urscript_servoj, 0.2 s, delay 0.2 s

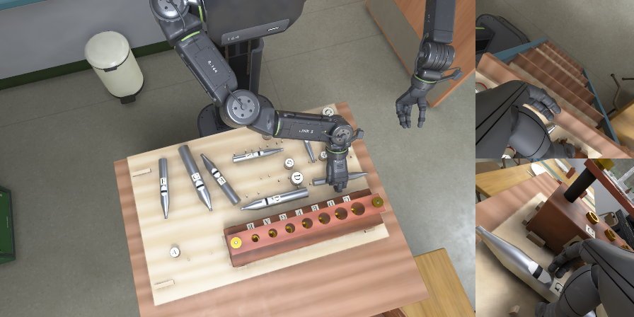R joints 65 -15 -98 56 32 -73 92, 530 163 29, 0 0 -100, 99 -11 0, 41, tips 12 13 104, 20 66 106, 6 66 105, -8 34 55, -18 33 50. L joints 92 94 -108 117 -94 45 16, 465 394 170, 89 -22 -40, 43 12 89, 40, tips 13 -13 104, 20 -66 105, 5 -66 105, -8 -34 55, -18 -32 50. Torso joints 873. Base. Camera 753 -219 1133, -32 8 -94, 27 96 -1
servoj([1.1396, -0.2547, -1.7149, 0.9816, 0.5625, -1.2788, 1.6061]) # right
rq_move(126) # right
set_thumb([0.012, 0.013, 0.104]) # right
set_index([0.020, 0.066, 0.106]) # right
set_middle([0.006, 0.066, 0.105]) # right
set_ring([-0.008, 0.034, 0.055]) # right
set_little([-0.018, 0.033, 0.050]) # right
servoj([1.6105, 1.6404, -1.8811, 2.0418, -1.6371, 0.7916, 0.2801]) # left
rq_move(127) # left
set_thumb([0.013, -0.013, 0.104]) # left
set_index([0.020, -0.066, 0.105]) # left
set_middle([0.005, -0.066, 0.105]) # left
set_ring([-0.008, -0.034, 0.055]) # left
set_little([-0.018, -0.032, 0.050]) # left
set_torso([0.873])
set_base([0.000, 0.000, 0.0000])

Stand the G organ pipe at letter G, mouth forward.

servoj([1.1359, -0.2564, -1.7169, 0.9775, 0.5588, -1.2750, 1.6082]) # right
rq_move(145) # right
set_thumb([0.013, 0.018, 0.105]) # right
set_index([0.020, 0.060, 0.106]) # right
set_middle([0.006, 0.062, 0.106]) # right
set_little([-0.017, 0.033, 0.050]) # right
servoj([1.6106, 1.6408, -1.8813, 2.0419, -1.6371, 0.7906, 0.2796]) # left
rq_move(126) # left
set_thumb([0.013, -0.012, 0.104]) # left
set_little([-0.018, -0.032, 0.051]) # left
set_base([0.000, 0.000, 0.0001])
